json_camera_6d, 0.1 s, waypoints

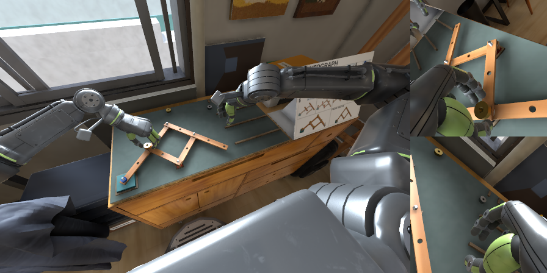R 78 -69 516, 0 63 78, -36 -73 58, 30, tips 15 24 124, 24 69 126, 6 69 125, -10 41 66, -21 39 59. L -225 33 534, 0 63 78, -100 3 -2, 32, tips 15 -23 124, 24 -71 125, 6 -70 125, -10 -40 66, -21 -39 59. Base. Head -21 51. Camera 494, 0 -63 -78
{"right": {"position": [0.078, -0.069, 0.516], "rotation": [-0.935, 0.276, -0.224, -0.356, -0.729, 0.584], "gripper": 0.030, "thumb": [0.015, 0.024, 0.124], "index": [0.024, 0.069, 0.126], "middle": [0.006, 0.069, 0.125], "ring": [-0.010, 0.041, 0.066], "little": [-0.021, 0.039, 0.059]}, "left": {"position": [-0.225, 0.033, 0.534], "rotation": [0.036, 0.777, -0.629, -0.999, 0.027, -0.023], "gripper": 0.032, "thumb": [0.015, -0.023, 0.124], "index": [0.024, -0.071, 0.125], "middle": [0.006, -0.070, 0.125], "ring": [-0.010, -0.040, 0.066], "little": [-0.021, -0.039, 0.059]}, "base": [0.000, 0.000, 0.000], "head": [-0.372, 0.890]}

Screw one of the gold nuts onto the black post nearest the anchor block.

{"right": {"position": [0.078, -0.068, 0.517], "rotation": [-0.937, 0.271, -0.218, -0.348, -0.733, 0.584], "gripper": 0.030, "thumb": [0.015, 0.024, 0.124], "index": [0.024, 0.069, 0.126], "middle": [0.006, 0.069, 0.125], "ring": [-0.010, 0.041, 0.066], "little": [-0.021, 0.039, 0.059]}, "left": {"position": [-0.225, 0.034, 0.533], "rotation": [0.279, 0.746, -0.605, -0.960, 0.216, -0.178], "gripper": 0.033, "thumb": [0.015, -0.023, 0.124], "index": [0.024, -0.071, 0.125], "middle": [0.006, -0.072, 0.125], "ring": [-0.010, -0.040, 0.065], "little": [-0.021, -0.039, 0.059]}, "base": [0.000, 0.000, 0.000], "head": [-0.370, 0.891]}
